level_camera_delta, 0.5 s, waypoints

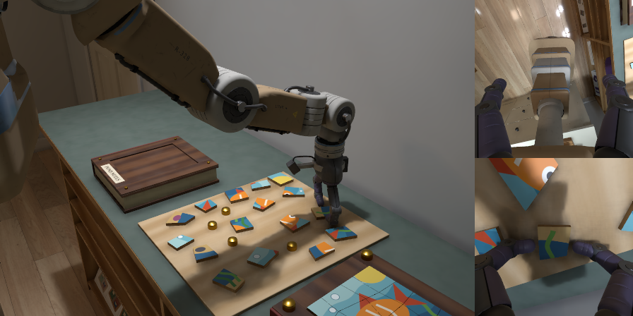R 174 542 824, 0 100 0, -13 0 99, 45, tips 0 -31 130, 0 30 131. L -507 221 723, 0 100 0, 96 0 27, 126, tips 0 75 146, 0 -74 147. Base. Camera 551, -1 44 90, 100 3 0

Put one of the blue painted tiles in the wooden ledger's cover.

R500502500500500500499t500500500i500499500 L500500500500500500500 B500500500
